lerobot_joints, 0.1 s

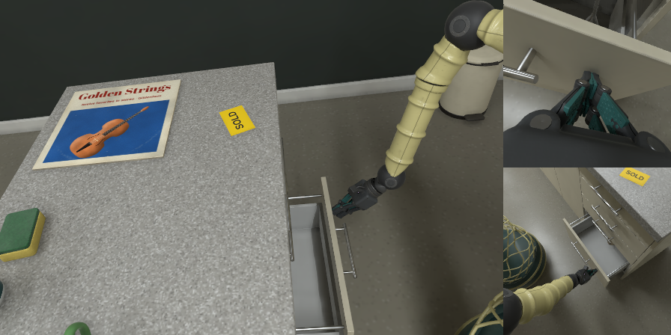R joints 91 11 20 91 -37 31 -24, 760 -41 182, 50 50 -71, 71 -70 1, 0. Torso joints 464. Camera 273 671 1295, 56 -43 -71, -70 -70 -13
{"j1.pos": 90.7, "j2.pos": 11.4, "j3.pos": 20.0, "j4.pos": 91.4, "j5.pos": -37.3, "j6.pos": 30.7, "j7.pos": -23.8, "grip.pos": 0, "t1.pos": 463.6}

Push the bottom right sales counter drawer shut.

{"j1.pos": 90.1, "j2.pos": 9.3, "j3.pos": 21.1, "j4.pos": 87.9, "j5.pos": -36.5, "j6.pos": 28.5, "j7.pos": -22.8, "grip.pos": 0, "t1.pos": 463.7}
